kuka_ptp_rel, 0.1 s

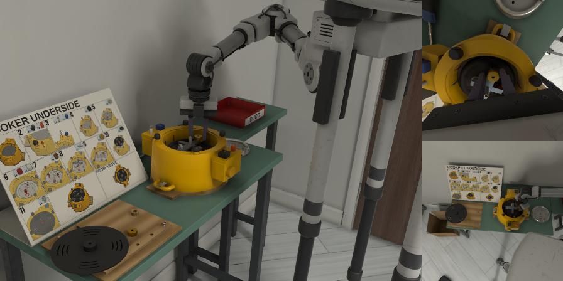R joints 29 105 -99 131 -85 74 141, 534 208 886, 0 0 -100, -65 -76 0, 31. Torso joints 642. Base. Camera -462 1044 1447, 68 -61 -41, -65 -76 4

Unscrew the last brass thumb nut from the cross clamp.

PTP_REL {A1 -0.05, A2 -0.01, A3 -0.01, A4 -0.18, A5 0.25, A6 0.04, A7 1.06}
GRIP(0.0)
